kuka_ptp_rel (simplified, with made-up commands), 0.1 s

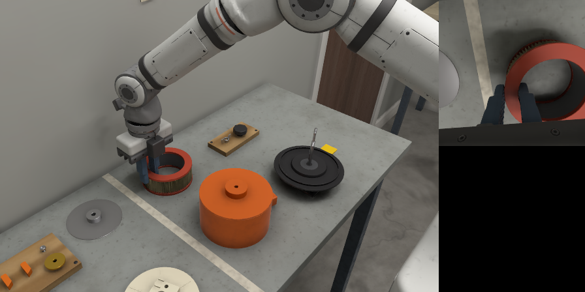R joints -19 58 73 0 49 19, 688 219 44, 1 1 -100, 0 -100 -1, 18. Torso joints 589. Base. Camera 126 614 632, 53 -59 -60, -74 -68 1

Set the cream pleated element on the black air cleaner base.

PTP_REL {A1 0.14, A2 -1.61, A3 1.01, A4 0.00, A5 0.60, A6 -0.14}
GRIP(13.6)
